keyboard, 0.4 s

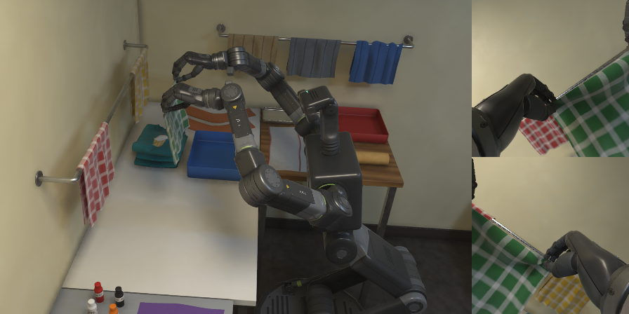R -173 761 1656, -69 72 -6, -72 -70 -6, 0, tips 16 39 124, 22 54 126, 4 54 126, -13 49 121, -27 49 109. L -183 762 1433, -69 72 13, 70 70 -13, 0, tips 16 -38 124, 21 -53 125, 3 -52 126, -12 -49 120, -28 -49 109. Base. Camera 1246, 2 55 83, 100 -4 0

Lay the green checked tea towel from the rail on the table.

R> a15 f63 s25 l3 x1 L> a15 f63 s24 l3
